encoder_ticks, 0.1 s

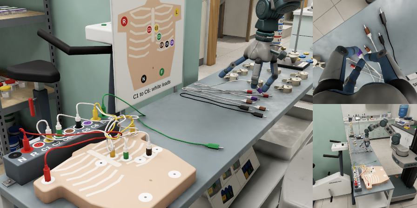R joints 81 -42 39 86 -6 53 -50, 465 -429 72, 8 2 -100, 95 30 8, 136, tips 0 -36 162, 10 0 154, 0 119 142, -10 0 154. Torso joints 550. Base. Camera 35 651 459, 58 -72 -39, -78 -63 0
2964,1567,2487,3022,1977,2650,1474,136,0,-36,162,10,0,154,0,119,142,-10,0,154,550,0,0,2048

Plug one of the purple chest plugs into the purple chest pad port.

2964,1567,2487,3022,1977,2650,1474,128,0,-28,162,0,0,148,0,119,142,0,0,149,550,0,0,2048
